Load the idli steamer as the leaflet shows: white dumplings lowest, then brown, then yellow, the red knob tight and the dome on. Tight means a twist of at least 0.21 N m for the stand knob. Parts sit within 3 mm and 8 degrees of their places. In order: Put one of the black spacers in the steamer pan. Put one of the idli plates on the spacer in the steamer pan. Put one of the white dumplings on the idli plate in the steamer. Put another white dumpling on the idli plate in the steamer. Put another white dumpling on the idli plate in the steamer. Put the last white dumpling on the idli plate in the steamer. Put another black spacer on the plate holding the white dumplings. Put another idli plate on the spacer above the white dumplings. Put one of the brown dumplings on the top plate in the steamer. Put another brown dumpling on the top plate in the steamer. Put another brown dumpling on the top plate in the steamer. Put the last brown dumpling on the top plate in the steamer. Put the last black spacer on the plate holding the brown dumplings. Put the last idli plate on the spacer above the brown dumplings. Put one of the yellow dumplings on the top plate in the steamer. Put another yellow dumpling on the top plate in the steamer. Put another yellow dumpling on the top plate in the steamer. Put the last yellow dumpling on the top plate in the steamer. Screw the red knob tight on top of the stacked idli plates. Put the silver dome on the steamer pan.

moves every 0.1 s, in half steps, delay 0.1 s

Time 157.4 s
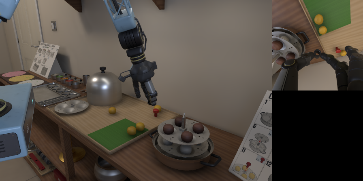C520 R512584467526597505478501597018t500477675i530596676m500518678r470596676e449423412

R530466460497534523500
R531470458501534522500
R533474457503534522500
R533476455505534523500
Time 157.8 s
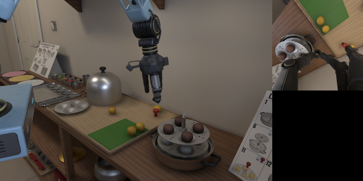C520 R517578460513599501498499600018t500477675i530596676m500518678r470596676e454423404

R533480457509532522500
R533484455512532524500
R530486454512530526500
R533488455514530525500
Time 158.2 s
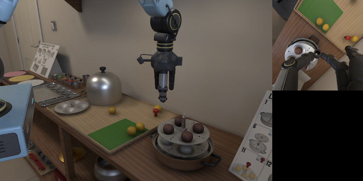C520 R523574451498600506521495598018t500477675i530596676m500518678r470596676e460425394

R533492457516528525500
R531494456517528527500
R529496456517526529500
R529498458519526528500
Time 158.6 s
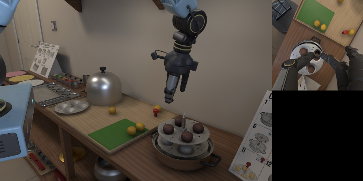C520 R529572442481596520543490590018t500477675i530596676m500518678r470596676e469430380

R527502459519524528500
R528504461521524528500
R526506463519522528500
R524506463519522530500
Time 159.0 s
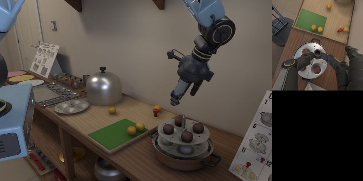C520 R534572436470589534557488581018t500477675i530596676m500518678r470596676e476435371

R523508466519520530500
R523512466521520530500
R520512471519516526500
R515510476516514523500
